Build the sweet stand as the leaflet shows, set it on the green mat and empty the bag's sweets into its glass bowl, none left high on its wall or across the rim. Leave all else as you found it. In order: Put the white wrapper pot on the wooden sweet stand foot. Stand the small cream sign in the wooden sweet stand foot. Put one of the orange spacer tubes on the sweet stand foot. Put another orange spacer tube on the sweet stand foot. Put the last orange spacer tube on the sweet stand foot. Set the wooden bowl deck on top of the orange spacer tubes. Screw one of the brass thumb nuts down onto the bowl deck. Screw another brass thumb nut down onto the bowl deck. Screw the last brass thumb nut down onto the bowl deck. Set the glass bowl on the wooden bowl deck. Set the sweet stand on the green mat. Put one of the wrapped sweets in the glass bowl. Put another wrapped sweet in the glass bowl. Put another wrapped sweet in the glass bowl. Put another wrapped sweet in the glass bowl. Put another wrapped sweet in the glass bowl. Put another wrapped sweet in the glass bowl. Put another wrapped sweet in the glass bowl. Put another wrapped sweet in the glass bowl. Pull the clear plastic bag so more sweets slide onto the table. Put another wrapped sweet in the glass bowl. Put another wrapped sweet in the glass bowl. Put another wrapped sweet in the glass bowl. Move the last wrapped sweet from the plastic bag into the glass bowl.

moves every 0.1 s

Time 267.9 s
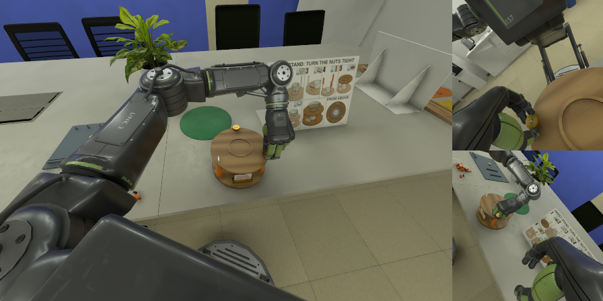C550 R607543300501600498436502577036t515521625i523572625m506573625r490540566l478539560e628532221 L531598332500600500487500599017t519468624i525433626m506440625r490457556l478458550e463549334 E520550

Lt500502500i499498500m500498500
Lt499504500i500496500m500496500
Lt498509500i500492500m500489500r500502502l501501502
Lt497509500m500488500r500502504l501502505
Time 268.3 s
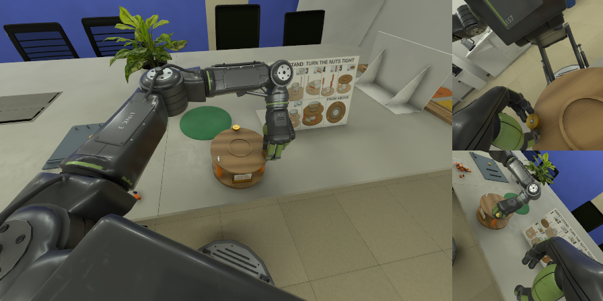C550 R607543300501600498436502577036t515521625i523572625m506573625r490540566l478539560e628532221 L532597332500600500488500599027t518473625i524428626m506435625r490457556l478459551e463549334 E520550

Lt497506500i500499499m500493500r500502507l501501504
Lr500500505l501501506
L498499499500491500500i500503500r500500502
L498497499500477500500r500500502l500501504
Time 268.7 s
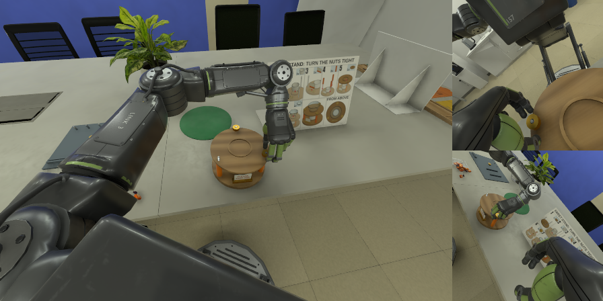C550 R607543300501600498436502577036t515521625i523572625m506573625r490540566l478539560e627532221 L531597331500600500483500599037t516479625i524427625m506427625r490459563l479461557e461549335 E520550

L498496499500477500500r500500502e476495502
L498497499500488499500i500501500
Lt499499500r500500502
L500499499500500500500
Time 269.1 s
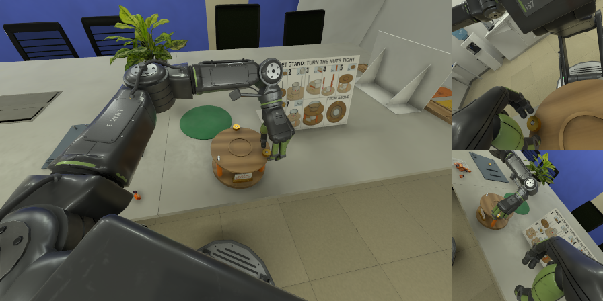C550 R608542300501600498436502577036t515521625i523572625m506573625r490540566l478539560e628532221 L531596331501600500462500593037t515479625i524428626m506427625r490459565l478461559e455547335 E520550

Lt500498500i500503500m500501500r500501501
L497499499t500495500i500506500m500504500r500501501
L495499499t500495500i500506500m500504500
L496499499t500495500i500506500m500504500
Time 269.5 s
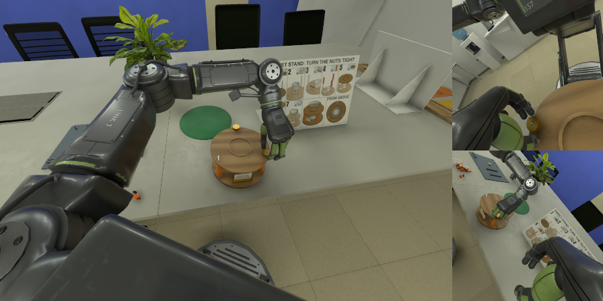C550 R607543300501600498436502577036t515521625i523572625m506573625r490540566l478539560e627532221 L531596331500600500463500593028t515475625i524433626m506431625r490460566l478461559e455547335 E520550

L498499499t500495500i500506500m500504500
L499499499500504500500t500495500i500507500m500504501
L499499499500510500500t500500499i499501499m500504500
L499499499500514500500m500505500
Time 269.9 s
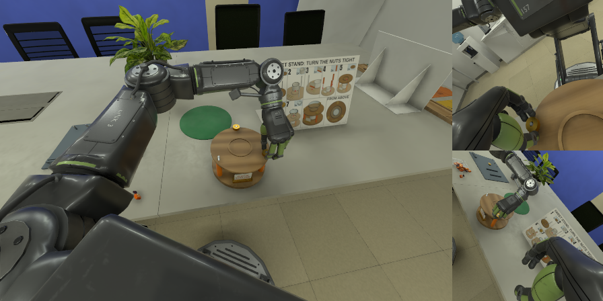C550 R607543300501600498436502577036t515521625i523572625m506573625r490540566l478539560e628532221 L531596331500600500469500595022t515473625i525436627m506435626r490460566l478461559e456547335 E520550

L499499500500515500500m500506500
L499499500500511499500m500505500
Lt500492499i500505499m500503498r500500499
L498499500501501500500t502479494i499511497m500508495r500500497l501499498
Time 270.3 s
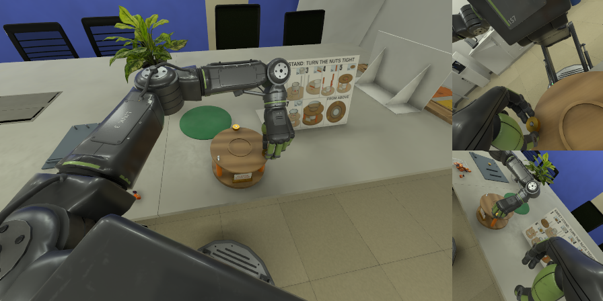C550 R607543300501600498436502577036t515521625i523572625m506573625r490540566l478539560e627532221 L531596331501600499484501599021t515473624i524435625m506439626r490460566l478461559e460548335 E520550

Lt502473491i498514496m499511494
Lm499512494r500500497l501499497
L498499499500505500500t503471488i497516494m499514493r500500497
L499499499500512500500i498517494l500500498
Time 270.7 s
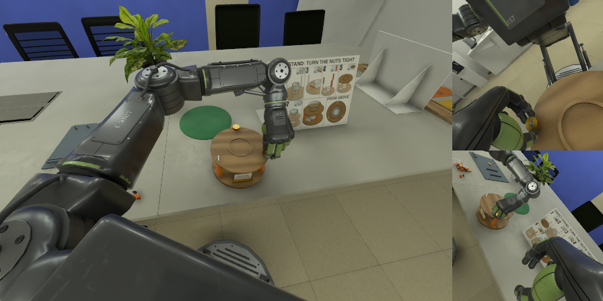C550 R607543300501600498436502577036t515521625i523572625m506573625r490540566l478539560e627532221 L530596331500600500487500599018t515470624i523436625m505439625r490460562l479460556e461548335 E520550

L499499499500516500500t503469488i498519494m500516493r500500497l500500498e518498497
L499499499500518500500t503466485i497521492m500517492r500500497l500500498
L498499499500513500500l500499498
L498499499500506500500t500466484r500499497l500499498
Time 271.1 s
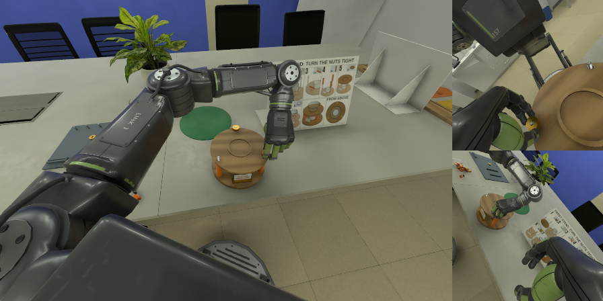C550 R607543300501600498436502577036t515521625i523572625m506573625r490540566l478539560e627532221 L531597331500600500509500600017t518470624i523436626m504441624r491460559l479460554e467549333 E520550

Lt500465484m501514493l500499498
hold
L499499499r499499499l500499498
hold
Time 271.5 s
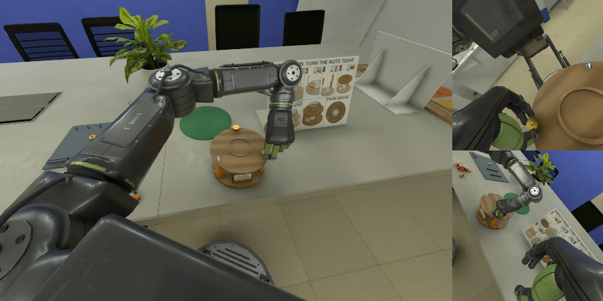C550 R607543300501600498436502577036t515521625i523572625m506573625r490540566l478539560e627532221 L531597331500600500510500599016t517470624i523435626m505441625r490459557l478458551e468549333 E520550

hold
Lt501466484r500499499
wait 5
Lt500477491i499515495m500509496
Lt500494498i500504499m500502499
Lt500502500i500498500m500498500
Lt500503500i499496500m500496500
Lt500506500i499494500m500491500r500500501l500500501
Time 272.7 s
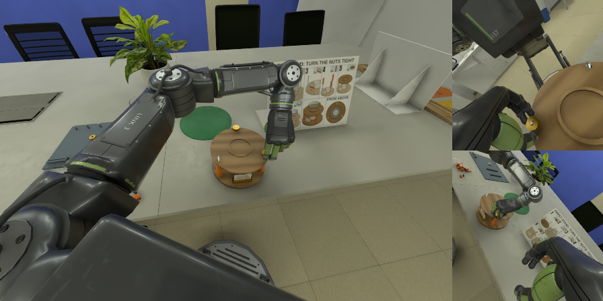C550 R607543300501600498436502577036t515521625i523572625m506573625r490540566l478539560e627532221 L531597331500600500510500599021t516472624i523433626m505439625r490458556l478458551e468549333 E520550

Lt500509500i500491499m500487500r500500503l500502504
Lt500507500i501496499m501489500r500501504l500501503
L500499499t500503501i501499500m501495501r500502507l501502505
L499499499500496500500r500500504l500500503
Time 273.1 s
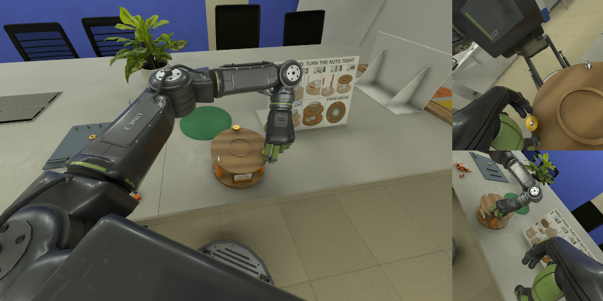C550 R607543300501600498436502577036t515521625i523572625m506573625r490540566l478539560e628532221 L531597331500600500510500599038t516480624i523427625m506427625r490458559l478459554e468549333 E520550

L498498500500484500500m500501500r500500504l500500503
L497498500500473500500r500500502l500500502
L496498500500468500500r500501503e467498505
L497498499500471500500e470495503
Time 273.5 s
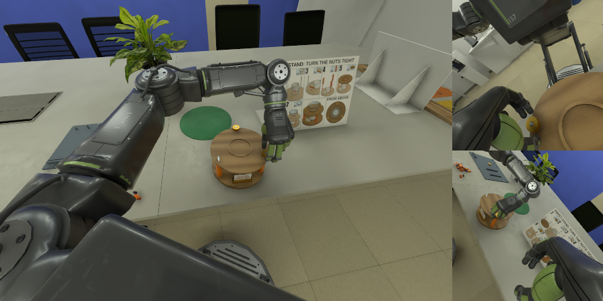C550 R607543300501600498436502577036t515521625i523572625m506573625r490540566l478539560e628532221 L530597331500600500477500597037t516479625i523428626m506427625r490459565l478460558e458549335 E520550

L499498499500483499500l500500501
hold
hold
L499499500500500500500
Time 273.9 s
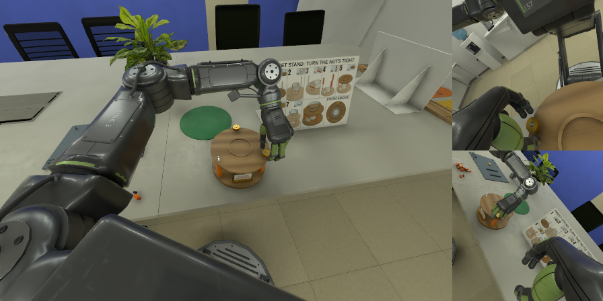C550 R608543300501600498436502577036t515521625i523572625m506573625r490540566l478539560e628532221 L531596331500600500463500593037t516479625i523428626m506427625r490460566l478460559e454548335 E520550

Ll501501501
Lt499494500i500505500m500504500
L498499500
Lt500494500i500506500m500504501
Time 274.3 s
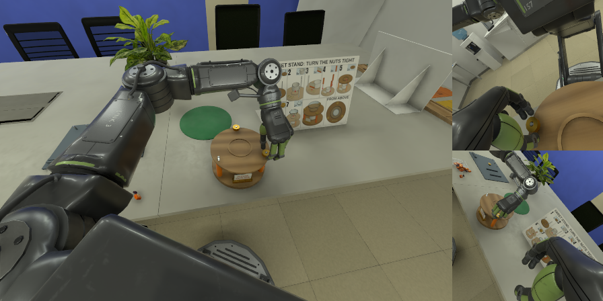C550 R607543300501600498436502577036t515521625i523572625m506573625r490540566l478539560e628532221 L530596331500600500462500593028t515474625i523432626m506431625r490460566l479461559e454548335 E520550

L498499500t500494500i500506500m500504501
L498499500500502500500t500495500i500506500m500505500
L499499500500508500500t500495500i500501500m500506500
L499499499500513500500t500500499m500506499
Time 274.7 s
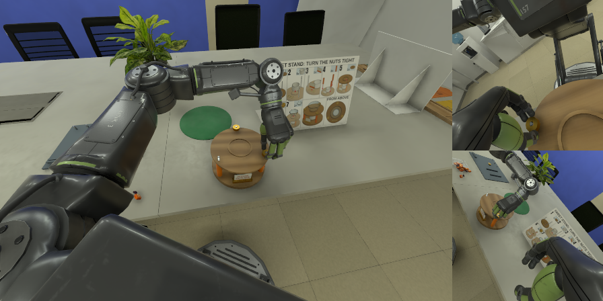C550 R607543300501600498436502577036t515521625i523572625m506573625r490540566l478539560e628532221 L530596331500600500470500595021t515471625i524434626m506435626r490460566l479461559e455548335 E520550

L499500499500515500500t501489497i499508498m500504498
L499500500500513500500t502477492i498515496m500509496r500500497l500500498
L499499500500507500500t502471489i498517495m500511495l501500497
Lt501472489m500511495r500500497
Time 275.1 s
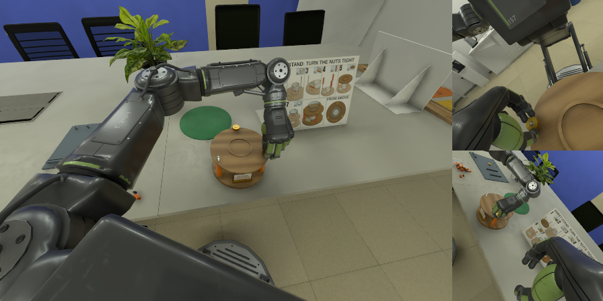C550 R607543300501600498436502577036t515521625i523572625m506573625r490540566l478539560e627532221 L530596331500600500484500599018t516469624i524435626m506437625r490460563l479461557e460549335 E520550

Lt502469487i497519493m500513494r500500497l501499497
Lt502466485i497520492m499515493r500500497
L498500499500503500500t502464483i497522491m499516492l500500498
L498500499500510499500r500500497l500500498
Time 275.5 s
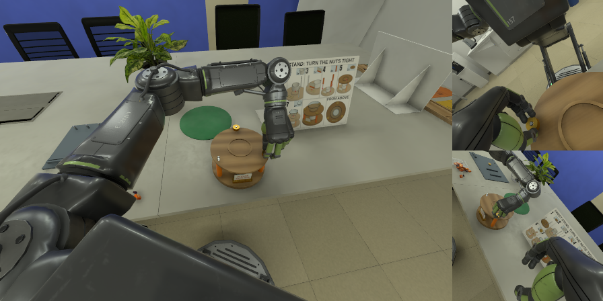C550 R607543300501600498436502577036t515521625i523572625m506573625r490540566l478539560e628532221 L530595331500600500487500599011t516464623i525438625m505438625r490460561l479460555e461549335 E520550

L499500499500515499500i496520492l500500498e514498497
L499503499500517500500t503473487i496514495r500499497l500499498
L498503499500516500500t503472485i496515494l500499498
L498503499500510500500
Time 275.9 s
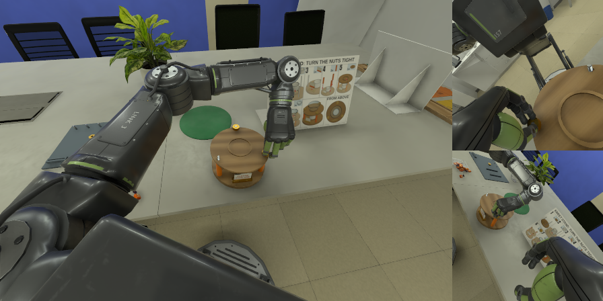C550 R607543300501600498436502577036t515521625i523572625m506573625r490540566l478539560e627532221 L530595331500600500509500600007t519462623i524440625m504440624r491459557l479459552e466548334 E520550

Lt501471485r499499499l500499499
hold
hold
L499499500500500500500r500499499
hold
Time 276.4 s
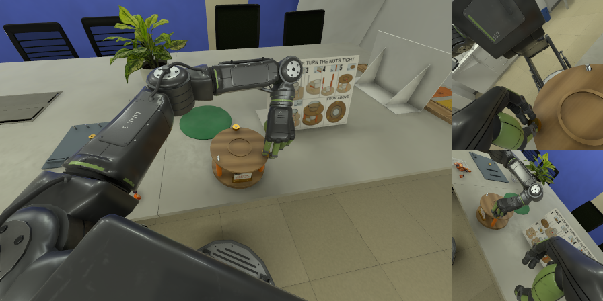C550 R607543300501600498436502577036t515521625i523572625m506573625r490540566l478539560e627532221 L531595331500600500510500600007t519462623i524440625m504440624r490458557l478459551e467548333 E520550

L498499499
hold
L499499499500500500500
hold
